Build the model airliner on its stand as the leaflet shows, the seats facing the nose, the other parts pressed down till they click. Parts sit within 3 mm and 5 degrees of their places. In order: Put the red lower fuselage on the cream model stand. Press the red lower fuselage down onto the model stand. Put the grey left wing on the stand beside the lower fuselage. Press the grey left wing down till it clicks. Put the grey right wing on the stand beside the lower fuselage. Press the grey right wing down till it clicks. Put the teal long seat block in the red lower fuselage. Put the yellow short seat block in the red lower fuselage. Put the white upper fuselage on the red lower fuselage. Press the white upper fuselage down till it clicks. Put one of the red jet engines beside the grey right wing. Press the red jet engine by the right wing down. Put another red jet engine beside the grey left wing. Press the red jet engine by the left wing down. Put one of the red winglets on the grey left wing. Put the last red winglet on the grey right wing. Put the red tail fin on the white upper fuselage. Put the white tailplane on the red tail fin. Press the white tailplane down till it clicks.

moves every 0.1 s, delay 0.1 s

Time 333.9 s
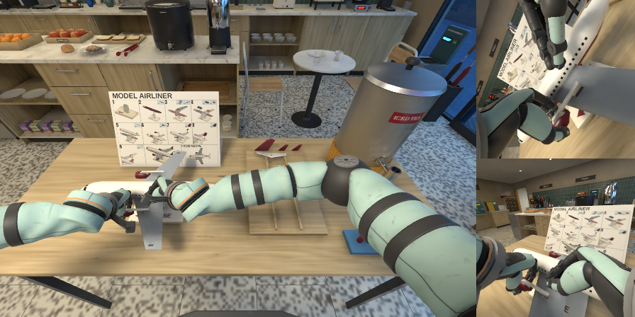C545 R437614331427567487482500598000t512535604i518542605m504541605e547571313 L416629330477597501502502400021t512478605i517445605m503444605e369560267 E500542

R498504498 L500501500
R498504498 L500501500
R498503498 L501501500500500501500
R499503498 L501501499
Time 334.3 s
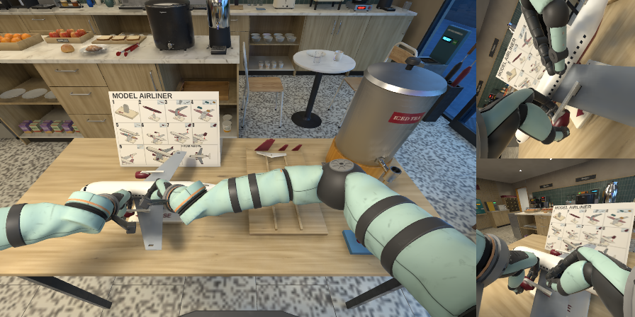C545 R436616330427567487482500598000t512535604i518542605m504541605e545573312 L416631330476597501502502400021t512478605i517445605m503444605e369561267 E500542

R500501499
hold
L501499499
hold
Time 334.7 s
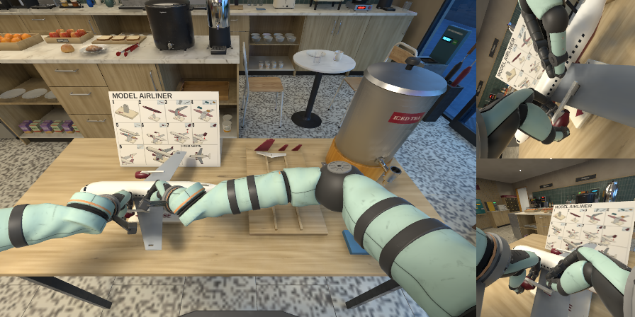C545 R435617330427567487482500598000t512535604i518542605m504541605e544574312 L416631330476597501502502400021t512478605i517445605m503444605e369561267 E500542

hold
hold
L501494499
L501491499
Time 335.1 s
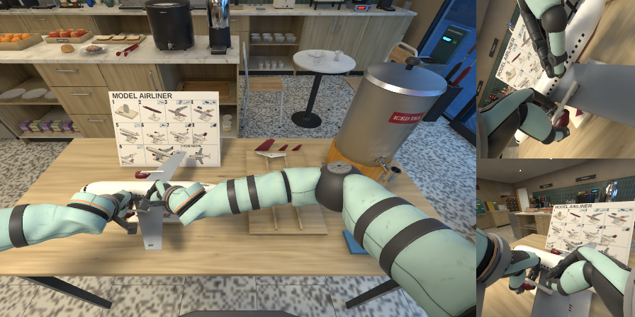C545 R435617330427567487482500598000t512535604i518542605m504541605e544574312 L416630330476597501502502400021t512478605i517445605m503444605e369561267 E500542

L501493499500500503500
L502497499501500505500
L502498499501500504500e502501505
hold
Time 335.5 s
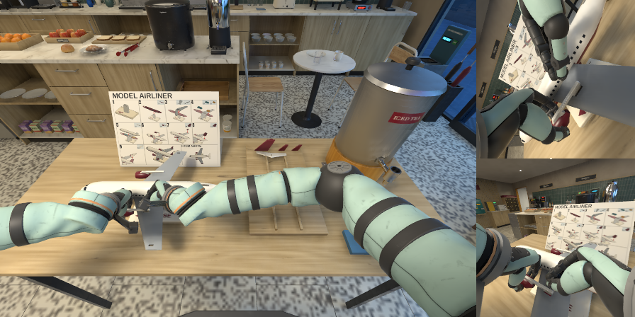C545 R435617330427567487482500598000t512535604i518542605m504541605e544574312 L416629330472596502502502400021t512478605i517445605m503444605e369561268 E500542

hold
hold
L501499497499500497500
L501499496498500495500
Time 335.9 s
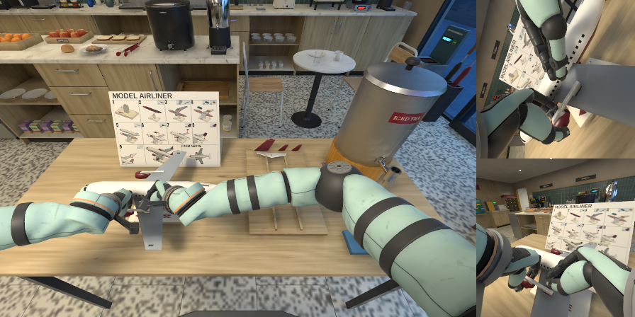C545 R435617330427567487482500598000t512535604i518542605m504541605e544574312 L416629330473596501502502400021t512478605i517445605m503444605e369561268 E500542

L501500498
L501501500499500499500
R501499499500499500500 L501501501
L501500501
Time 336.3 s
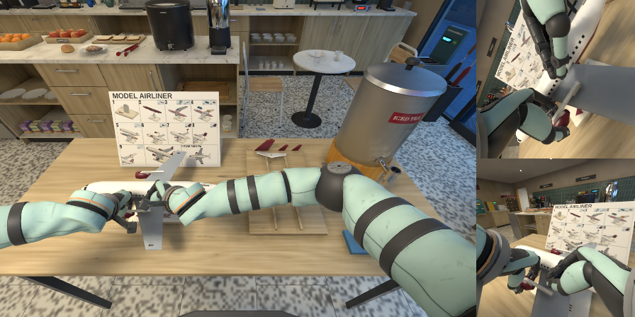C545 R435617330427567487482500598000t512535604i518542605m504541605e544574312 L416630330476597499502500400021t512478605i517445605m503444605e369560268 E500542

R501498498 L501501499
L501502498
hold
hold
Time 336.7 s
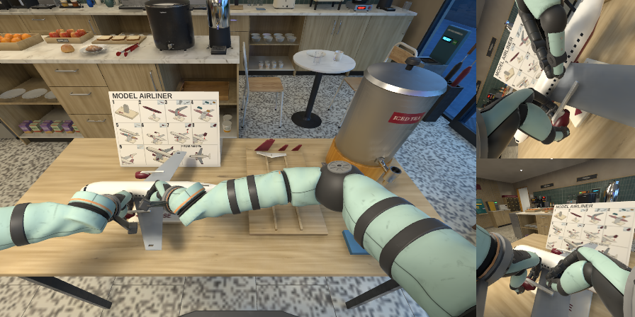C545 R435617330427567486481500598000t512535604i518542605m504541605e544574312 L416632330476597499502500400021t512478605i517445605m503444605e369561268 E500542

hold
R494507498
R488514497
R491512497
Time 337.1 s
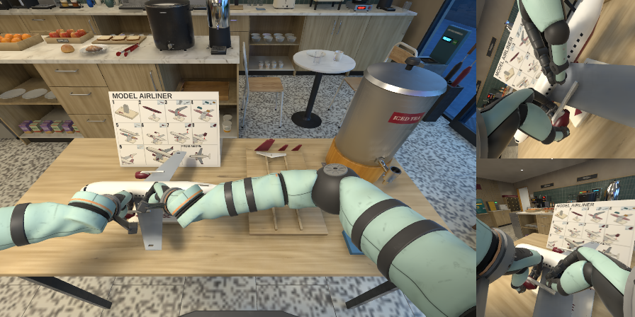C545 R433620330427567486481500598000t512535604i518542605m504541605e543575311 L416632330476597499502500400021t512478605i517445605m503444605e369561268 E500542

R498508498e495504497
R501506499e497503498
R502506499i499497499e498504498 L501499499
R502508499
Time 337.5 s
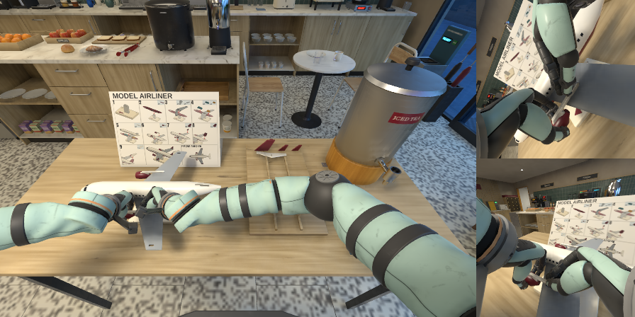C545 R431624330427567486481500598000t512535604i518542605m504541604e540578309 L416632330476597499502500400021t513478605i517445605m503444605e369561268 E500542

R502509499
R502509499t501504499
R502508499i500498499m499500501
R502502499t501504499
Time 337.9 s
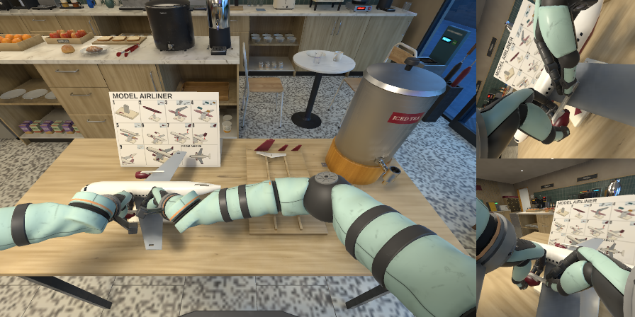C545 R431624330426566486481500598000t512534604i518542605m504540603e540579309 L416632330476597499502500400021t513478605i517445605m503444605e369561269 E500542

R503495499
R509486500t501504499 L501498500
R514476501e514484509 L501497499
R515474501t501504499e514482509 L501496499501500500500
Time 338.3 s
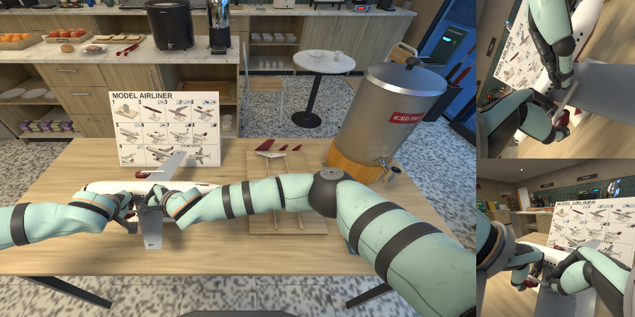C545 R434620330427567486482500598000t511534604i518540605m503541605e542577310 L416632330476597499502500400021t513478605i517445605m503444605e370561268 E500542

R513478501e512485507 L501496499
R508486500e507490504
Rt501503499i501500500e501496501
hold
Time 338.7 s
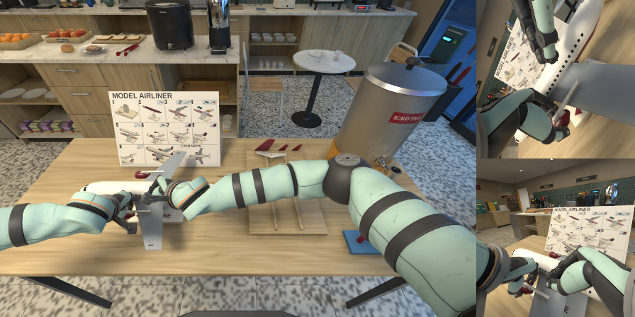C545 R438613330427567486482500598000t511534604i518540605m503541605e547571313 L416631329476597500502500400021t513478605i517445605m503444605e369561268 E500542

hold
Lt500489497i500507498m500502499
Ri500501500 Lt500496500i500503500m500501500
Lt500501500i500499500m500499500
Lt500501500i500499500m500499500
Lt500501500i500498500m500498500
Lt500502500i500498500m500497500
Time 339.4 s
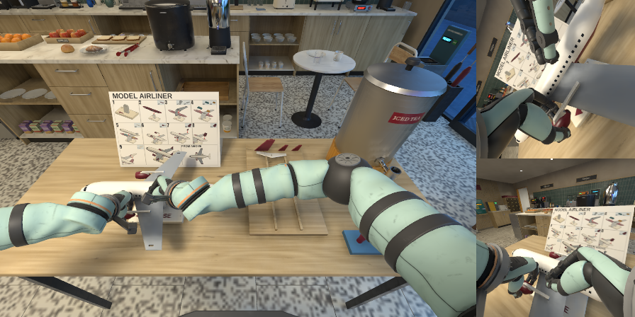C545 R438613330427567486481500598000t511534604i518540605m503541605e547571313 L416631330476597500502501400024t513480605i517443606m503443605e369561268 E500542

Lt500506500i500494500m500494500
Lt500506499i500493499m500494500
hold
Li500497500
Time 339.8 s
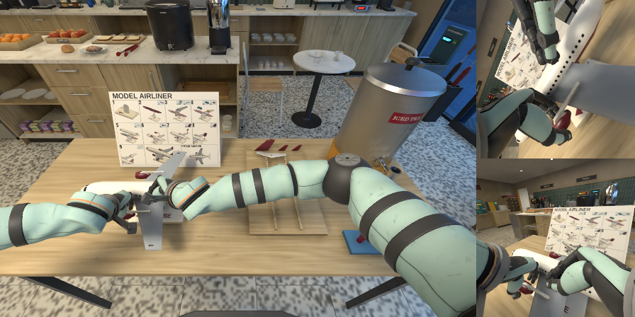C545 R438613331427567486481500598000t511534604i518540605m503541605e547571313 L416631330476597500502501400035t513485605i517437605m503437605e369561268 E500542

hold
L502496499
L502493499
L502488499
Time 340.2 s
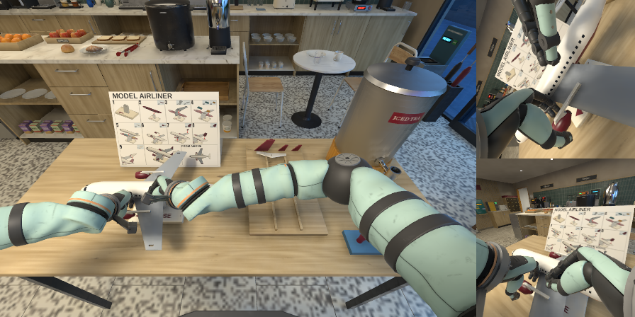C545 R438613330427567486481500598000t511534604i518540605m503541605e547571313 L417630330476597500502501400038t513486604i517435605m503436605e369561268 E500542

L503483498
L505478498
L505474499
L504476499
